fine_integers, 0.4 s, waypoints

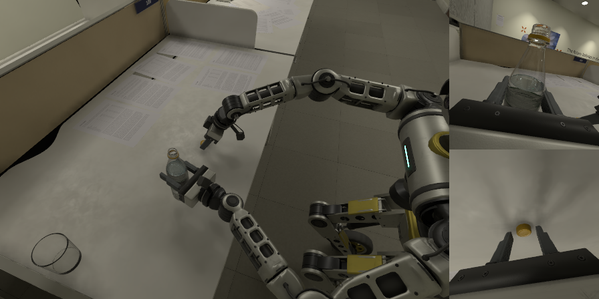R 695 -51 772, 48 6 -88, -12 99 0, 48. L 704 171 869, 97 -25 7, -25 -97 0, 57. Camera 420 523 1442, 21 -63 -75, -94 -34 1
69462,-5071,77233,-1626,26344,417,4797,70389,17083,86867,20057,-2549,21532,5746

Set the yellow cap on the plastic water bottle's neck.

69852,-5118,76331,-1617,26314,405,4797,70393,17085,86865,20051,-2548,21534,5224
